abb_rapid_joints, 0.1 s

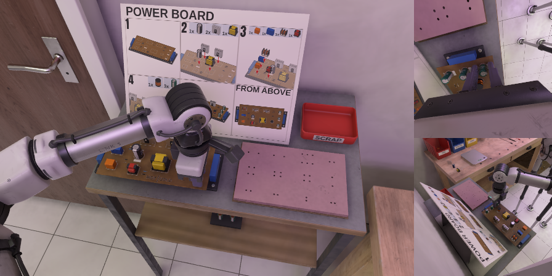R joints -75 95 85 115 -96 -93 31, 664 131 47, 0 0 -100, -95 -31 0, 24. Torso joints 615. Camera 376 -95 675, 49 33 -80, 49 -87 -6
MoveAbsJ [-74.9,94.7,84.6,114.9,-96.5,-92.9,31.4], vmax, fine, tool0;
g_MoveTo 23.6;
Set_torso [614.6];

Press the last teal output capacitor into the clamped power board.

MoveAbsJ [-74.8,95.2,83.6,114.7,-97.3,-93.6,31.5], vmax, fine, tool0;
